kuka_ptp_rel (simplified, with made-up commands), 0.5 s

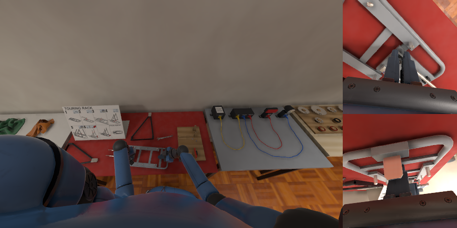R joints -34 3 74 45 -61 -78, 365 142 24, -6 70 -71, -100 -9 0, 0. L joints 30 -13 105 1 -92 8, 320 352 37, 1 0 -100, -62 78 -1, 10. Torso joints 742. Base. Camera 103 12 902, 61 10 -78, 17 -99 0

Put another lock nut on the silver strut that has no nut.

R: GRIP(0.1)
L: PTP_REL {A1 1.43, A2 0.71, A3 -0.67, A4 -0.17, A5 -0.22, A6 -63.18}
L: GRIP(0.4)
